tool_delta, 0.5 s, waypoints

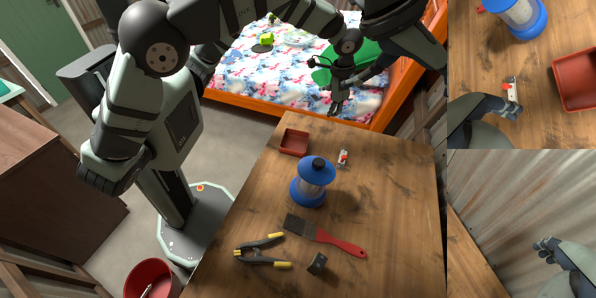R 256 216 284, 0 100 0, 93 0 -37, 81, tips 13 -31 89, 18 110 89, 3 111 91, -11 111 87. L 317 449 587, -3 84 54, -21 -53 82, 81, tips 13 11 103, 20 -89 104, 5 -89 105, -8 -33 55. Base. Camera 1398, -8 75 66, 99 10 0

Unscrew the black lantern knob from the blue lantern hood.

R500500500500500500500t499500500i500500501m500500500r500499500 L579364423512485567500t500500500i500500500m500500500r500500500 B500500500
